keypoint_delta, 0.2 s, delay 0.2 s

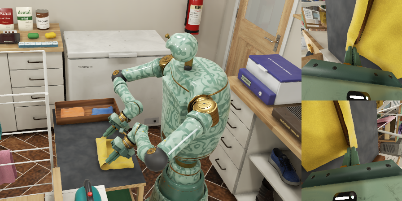R -143 1091 1490, -66 72 -20, -71 -69 -14, 2. L -108 1091 1286, -65 73 -19, 72 68 16, 2. Base. Camera 1132, 4 50 87, 100 -8 0

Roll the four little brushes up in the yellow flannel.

R503504501492494498499500499 L503503501493494499500499501 B500500500
